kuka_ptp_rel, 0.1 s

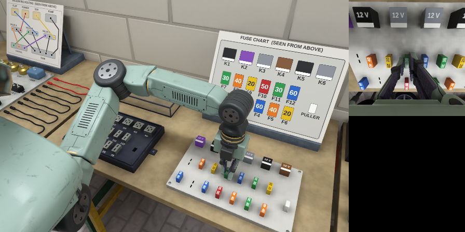R joints -18 110 84 109 69 89 -94, 573 -293 24, 0 0 -100, 2 -100 0, 11. Torso joints 584. Base. Camera 80 -411 675, 65 39 -65, 47 -88 -5

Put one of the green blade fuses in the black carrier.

PTP_REL {A1 -0.38, A2 0.82, A3 -1.28, A4 -0.54, A5 -1.19, A6 1.03, A7 0.40}
GRIP(0.2)
